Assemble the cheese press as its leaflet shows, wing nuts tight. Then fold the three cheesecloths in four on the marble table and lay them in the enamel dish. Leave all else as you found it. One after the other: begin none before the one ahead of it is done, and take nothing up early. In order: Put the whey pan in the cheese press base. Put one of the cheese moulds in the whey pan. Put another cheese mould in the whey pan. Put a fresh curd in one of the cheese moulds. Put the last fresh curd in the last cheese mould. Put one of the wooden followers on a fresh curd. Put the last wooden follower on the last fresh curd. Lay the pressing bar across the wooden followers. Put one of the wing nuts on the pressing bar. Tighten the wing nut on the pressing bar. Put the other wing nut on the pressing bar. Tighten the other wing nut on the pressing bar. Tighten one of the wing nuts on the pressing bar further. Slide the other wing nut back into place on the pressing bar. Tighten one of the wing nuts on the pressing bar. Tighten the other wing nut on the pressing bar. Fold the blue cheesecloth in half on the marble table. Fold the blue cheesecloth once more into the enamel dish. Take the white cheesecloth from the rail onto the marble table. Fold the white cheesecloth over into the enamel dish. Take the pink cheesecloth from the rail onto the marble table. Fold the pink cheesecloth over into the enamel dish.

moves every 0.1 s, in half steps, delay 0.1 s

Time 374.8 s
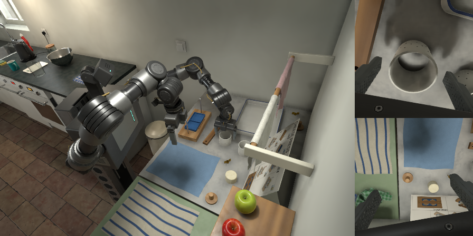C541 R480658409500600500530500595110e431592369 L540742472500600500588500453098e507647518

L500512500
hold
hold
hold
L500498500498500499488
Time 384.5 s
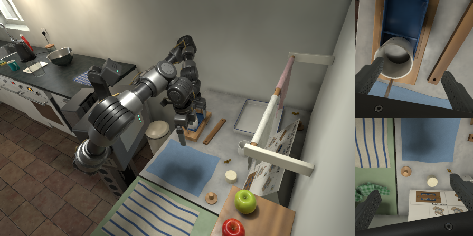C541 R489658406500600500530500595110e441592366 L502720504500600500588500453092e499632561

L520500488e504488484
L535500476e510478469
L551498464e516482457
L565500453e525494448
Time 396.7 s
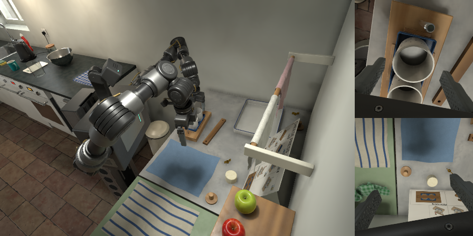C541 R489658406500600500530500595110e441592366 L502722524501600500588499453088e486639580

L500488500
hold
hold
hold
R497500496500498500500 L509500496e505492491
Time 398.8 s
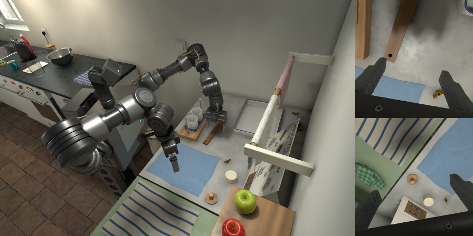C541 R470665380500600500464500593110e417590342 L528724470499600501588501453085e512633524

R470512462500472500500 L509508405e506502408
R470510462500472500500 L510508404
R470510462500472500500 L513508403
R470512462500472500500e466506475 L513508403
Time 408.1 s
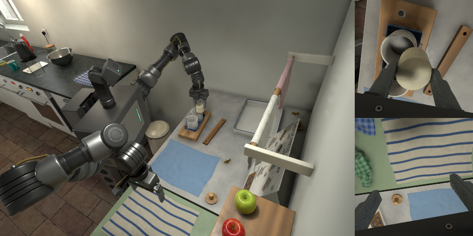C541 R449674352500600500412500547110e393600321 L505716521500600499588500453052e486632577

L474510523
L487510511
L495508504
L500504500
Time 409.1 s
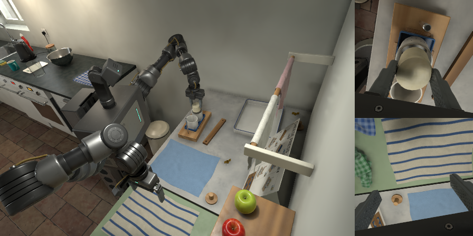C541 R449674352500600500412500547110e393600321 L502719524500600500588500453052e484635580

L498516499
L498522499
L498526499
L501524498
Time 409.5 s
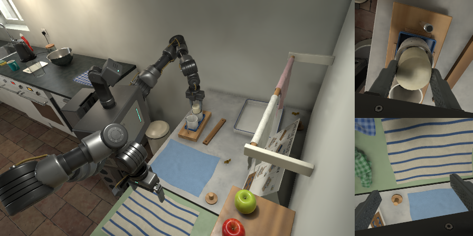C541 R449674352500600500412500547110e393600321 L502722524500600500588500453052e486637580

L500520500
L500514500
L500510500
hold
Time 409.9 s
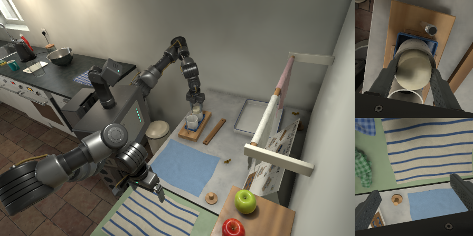C541 R449674352500600500412500547110e393600321 L502726524500600500588500453052e487639579

hold
hold
L498500499501500498503
hold
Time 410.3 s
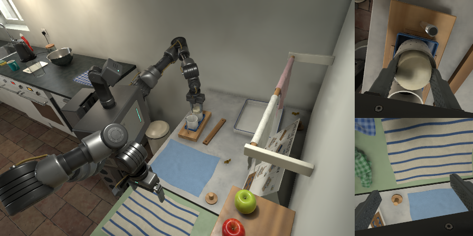C541 R449674352500600500412500547110e393600321 L502727524500600500588500453052e487639579

L500498500500500500507
L500498500
L500500500500500500504
hold
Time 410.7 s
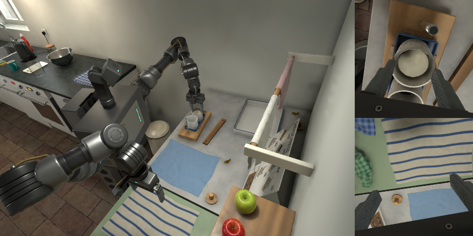C541 R449674352500600500412500547110e393600321 L502727524500600500588500453063e487639579

L500500500500500500514
hold
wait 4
L500496500
L500490500
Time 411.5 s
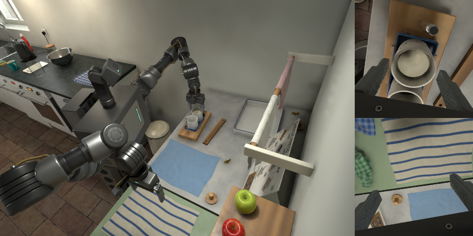C541 R449674352500600500412500547110e393600321 L502727524500600500588500453077e487639579

L500478500
L499470502
L499466502e487478502
L500468500
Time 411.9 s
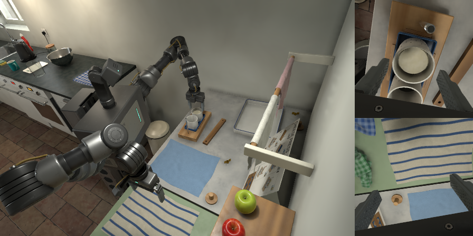C541 R449674352500600500412500547110e393600321 L502722524500600500588500453077e485637580

L500476500
L500484500
hold
hold
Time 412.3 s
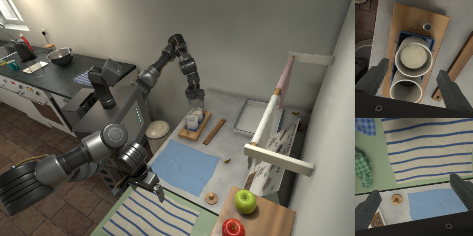C541 R448674351500600500412500547110e393600321 L502718524500600500588500453077e484634580

hold
L505494498500502500500
L511486497500504500500
L523474492500508500500
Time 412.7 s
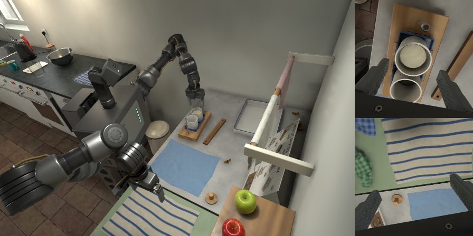C541 R449674352500600500412500547110e393600321 L503717524500600500588500452077e484634580

L531464489500512500500
L539458491501518498500
L543458496503522499500e501460476
L544466507505524496500e497456476
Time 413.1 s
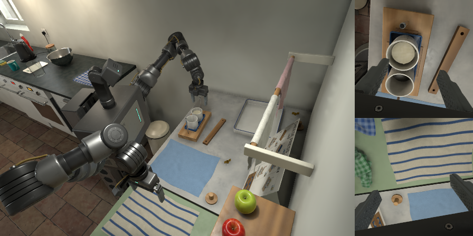C541 R449674352500600500412500547110e393600321 L510709522500600501581500442077e485628576

L541476517507528495500
L540486528508532493500
L539492534509532491500
L539494537507532490500
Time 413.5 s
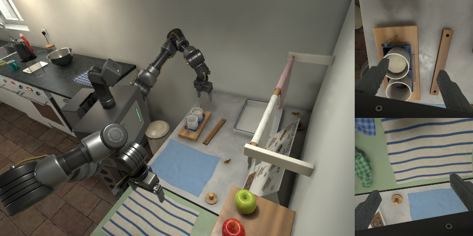C541 R448674351500600500412500547110e393600321 L518705527505600505568500426077e484625574

L539494534507532490500
L533494531507530490500
L529494527506526489500
L522496518504518493500
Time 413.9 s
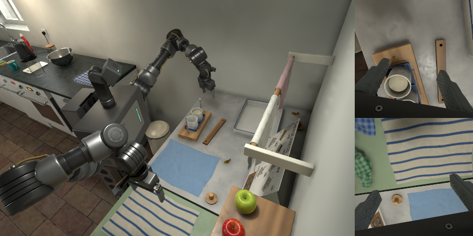C541 R449674351500600500412500547110e393600321 L526704533513599508551500414077e483626577

L514498512502512496500
L508500506
hold
hold
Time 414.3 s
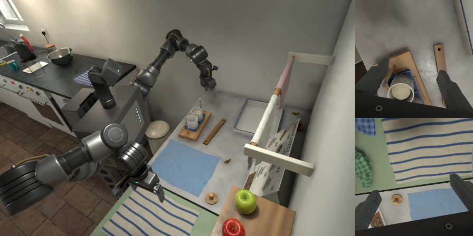C541 R449674352500600500412500547110e393600321 L528704535515599508546500411077e482627577

hold
B500500496
B500500486
B500500470
R497502496 L500498496 B500500454
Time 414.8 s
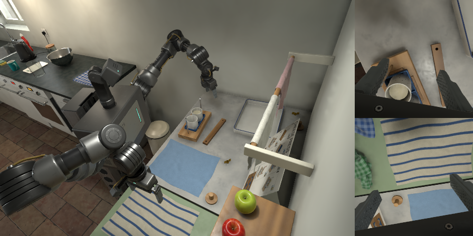C541 R445674350500600500414500551110e388600321 L531704530515599507543500410077e487627574

B500500440
B500500430
R496500498 L499498497 B500500425
B500500425
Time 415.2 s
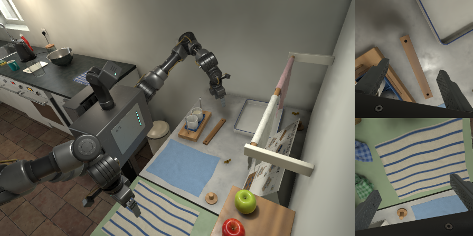C541 R423674340500600500425500566110e362600323 L542704501516599504525500403077e507626553

R499498502 L500500500 B500500428
B500500434
B500500444
B500500457
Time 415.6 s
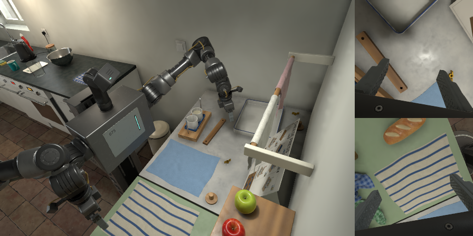C541 R400674335500600500438500579110e337600330 L547704471517599501507500400077e523626528

B500500472
R504500502 L500500504 B500500488
hold
L502500505
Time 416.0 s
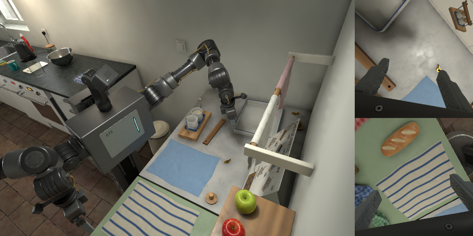C541 R394674335501600500443500582110e331600333 L547704463517599500502500400077e526626521

hold
hold
L498500499
Le496492498
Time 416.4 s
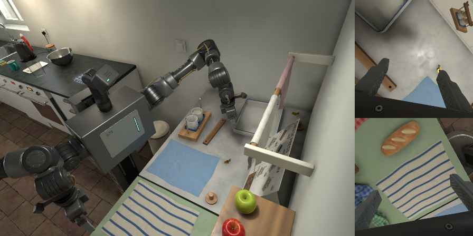C541 R395674335500600500442500582110e331600333 L548704464517599500502500400077e526627522

hold
hold
hold
L509502505499502497500
L520506508500506496500
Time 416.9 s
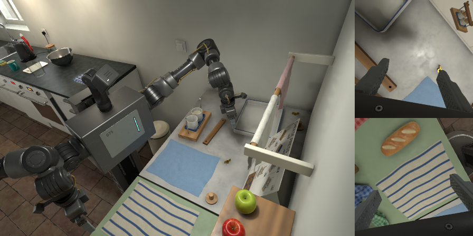C541 R395674335500600500442500582110e331600333 L548704464517599500502500400077e526625522

L538510518500514491500
L555514524499520486503
L570520530499524481500
L579522535498528478500
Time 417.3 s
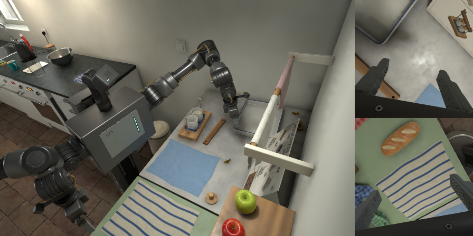C541 R395674335500600500442500582110e331600333 L556706467524597498491500400077e526631528

L582522534497530476500
L583522535494530477500
L584522533492530476500
L584522533492530477503e484580560
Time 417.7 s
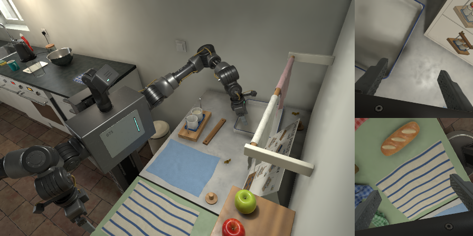C541 R395674335500600500442500582110e331600333 L573711474537592489471500404080e524643539

L583520532492528477500e483580554
L581522531491526479500e483574545
L576520522491524482500e490554528
L573522511492518485500e498530508
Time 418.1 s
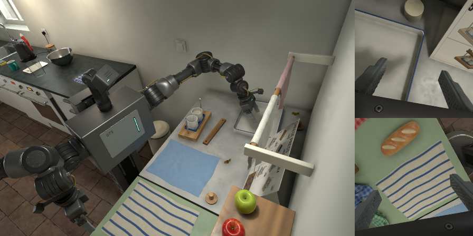C541 R395674335500600500442500582110e331600333 L587715480545586477455500411083e522654546

L566524494494512490500
L560524480
L558526472
L558526467499502497500
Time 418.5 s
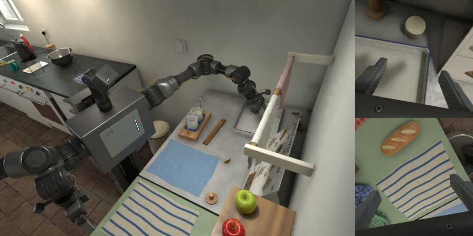C541 R395674335500600500442500582110e331600333 L602720479548582470447500415083e525656541

L556528466
L555526468
L550524470
L542522472
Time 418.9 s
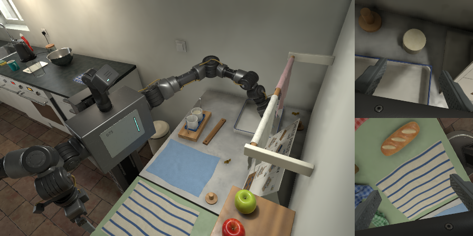C541 R395674335500600500442500582110e331600333 L612725474548582469446500416083e530655532

L531516480
L520508488
hold
L502500496
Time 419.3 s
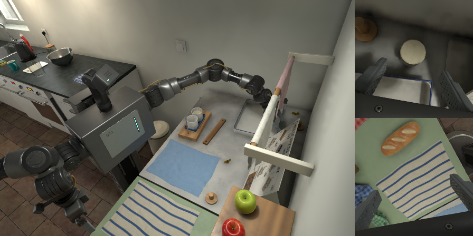C541 R395674335500600500442500582110e331600333 L619729470548582469446500416083e534656523

hold
hold
L500500500
L502502501
L503506499
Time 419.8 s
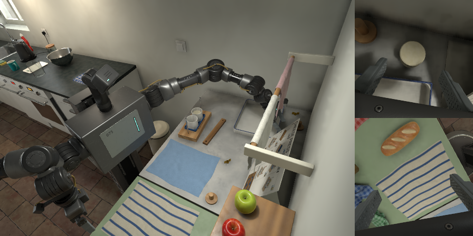C541 R395674335500600500442500582110e331600333 L619729470548582469446500416083e534656523

L509514496
L515524492
L520532488
L524538485500498500500
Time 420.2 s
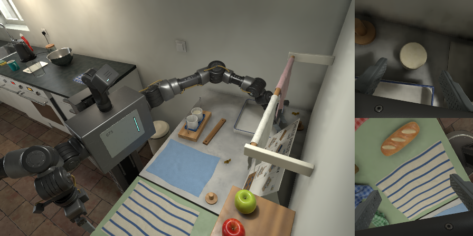C541 R395674335500600500442500582110e331600333 L622733468548582469446500416083e536658518

L526542484
L526542484
L525540486
L522536489
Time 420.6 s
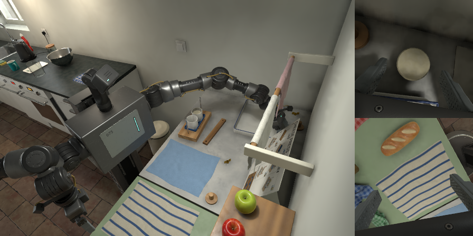C541 R395674335500600500442500582110e331600333 L627742465548582469447500415083e538664509

L518528491
L513518493
L506510497
hold
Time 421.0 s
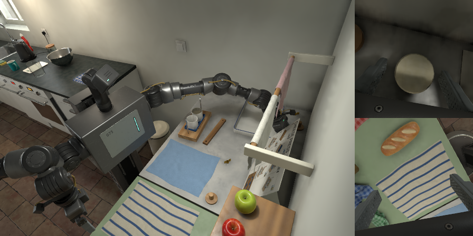C541 R395674335500600500442500582110e331600333 L630746464548582469447500415083e539668503

hold
L500500500
hold
L500500500500500500488
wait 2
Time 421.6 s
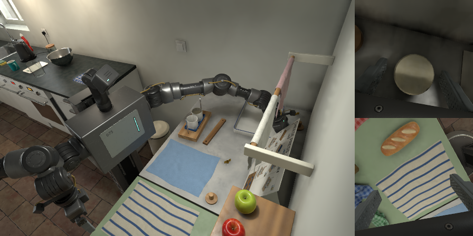C541 R395674335500600500442500582110e331600333 L630746464549582469447500415072e539668503

hold
L500500500500500500488
hold
L500500500500500500496
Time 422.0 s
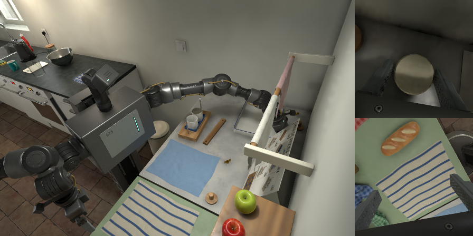C541 R395674335500600500442500582110e331600333 L630746464549582469447500415059e539668503

hold
L500500500500500500494
hold
hold
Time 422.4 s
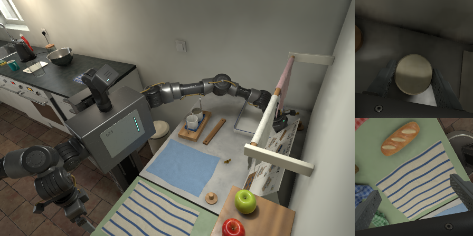C541 R395674335500600500442500582110e331600333 L630746464549582469447500415054e539668503

hold
hold
L500494500
L500486500
L500470500
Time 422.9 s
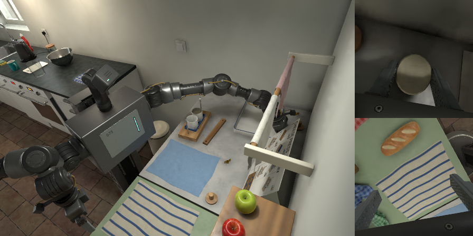C541 R395674335500600500442500582110e331600333 L630745464549582469447500415051e539668503

L499458502
L494448503
L486446506
L469450515
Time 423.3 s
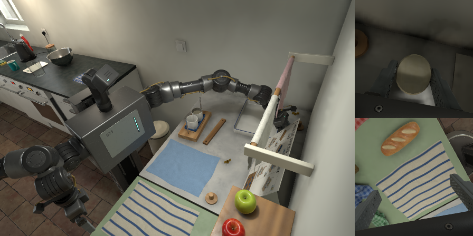C541 R395674335500600500442500582110e331600333 L629736464549582469447500415051e538662507

L455458526
L437466537
L424470541502502501500
L417474542502506501500
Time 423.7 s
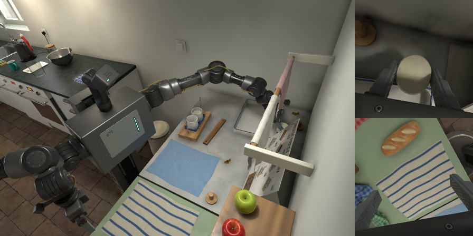C541 R395674335500600500442500582110e331600333 L620730470549582470447500415051e535657520

L420474537499512502500
L422476531499520502500
L423474525499528502500
L424474519499534502500
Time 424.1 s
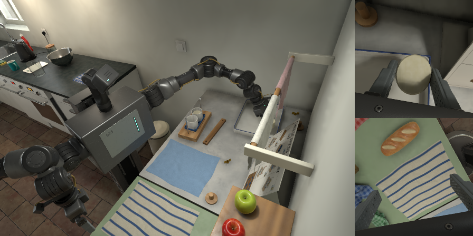C541 R395674335500600500442500582110e331600333 L604724477546582465439501421051e527658539

L425472517499538502500
L426472515500540500500
L426472515500542500500
L426472515499542502500
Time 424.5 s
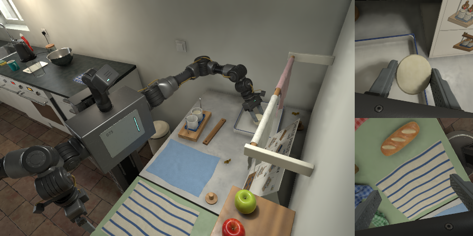C541 R395674335500600500442500582110e331600333 L587719481534582454419501442051e517663553

L425472517499540502500
L424474516499540502500
L421478513500540500500
L418482509500540500500
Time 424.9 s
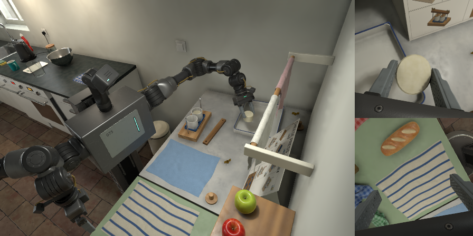C541 R395674335500600500442500582110e331600333 L572713484520582446406501466051e512667559

L414486509499542502500
L410490507501542503500
L410492507501542503500
L410494504499540502500e479506518
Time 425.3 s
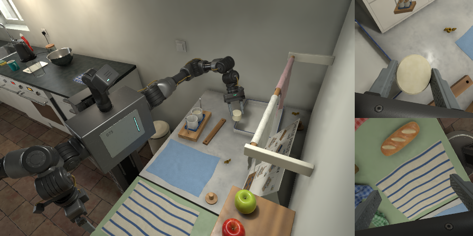C541 R395674335500600500442500582110e331600333 L555711486504582443400500493051e507670563

L409494506499540502500e478498520
L409494506499542502500e479490518
L410494507499542502500e480488517
L418494506499538502500e484490514
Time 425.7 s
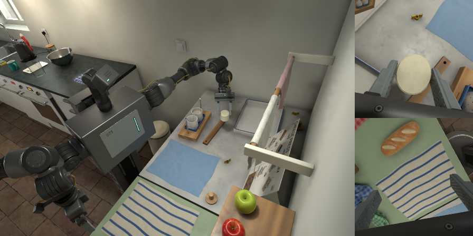C541 R395674335500600500442500582110e331600333 L539711487491582444401500517051e504670566

L429496506501532503500e488488510
L449496502499522502500e491490509
L467498503499514502500e492492507
L484498501500508500500
